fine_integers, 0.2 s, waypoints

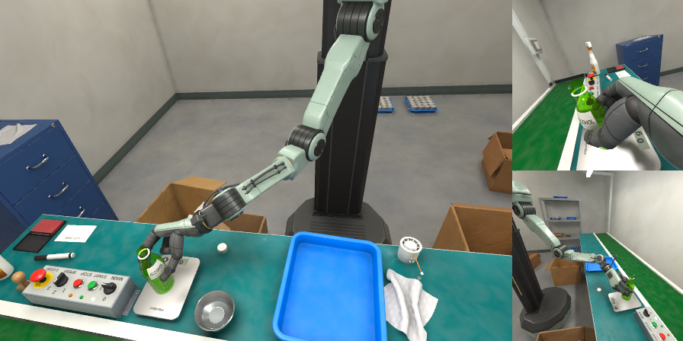R 740 -519 868, 72 -30 -62, -33 -94 7, 48, tips 21 20 149, 30 86 150, 8 88 150, -14 52 68. Camera 1094 -102 1501, -76 -22 -61, -20 97 -11
73962,-51852,86794,26295,-4036,12467,4781,2063,2010,14898,3027,8621,14973,755,8781,14968,-1372,5198,6751

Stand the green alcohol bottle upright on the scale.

73812,-52296,85961,26054,-4429,13428,3289,2115,3697,14666,2992,7984,14850,815,7969,14736,-1371,5206,6754
